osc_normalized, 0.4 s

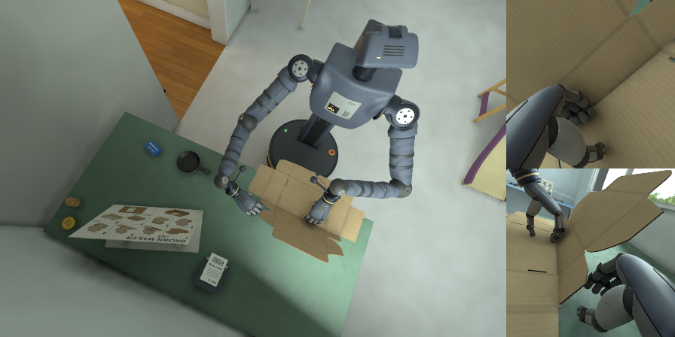R 616 -133 814, -14 50 -86, 41 82 41, 26, tips 15 27 124, 21 68 126, 3 68 125, -13 68 121, -28 70 109. L 532 110 802, 2 0 -100, -100 9 -2, 42, tips 14 -19 124, 22 -77 126, 4 -75 126, -13 -75 121, -27 -77 110. Base. Camera 800 -135 1981, -27 -8 -96, -45 89 5

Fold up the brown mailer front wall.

[-0.169, 0.030, 0.079, -0.003, 0.011, 0.124, 0.45, 0.000, 0.000, 0.000, 0.000, 0.000, 0.000, 0.000, 0.000, 0.000, 0.000, 0.000, 0.000, 0.000, 0.000, 0.000, 0.000, -0.003, -0.010, -0.002, -0.011, 0.006, 0.15, 0.000, 0.000, 0.000, -0.007, 0.015, -0.006, 0.001, 0.007, -0.006, 0.000, 0.000, 0.000, 0.000, 0.000, 0.000, 0.000, 0.000, 0.000]
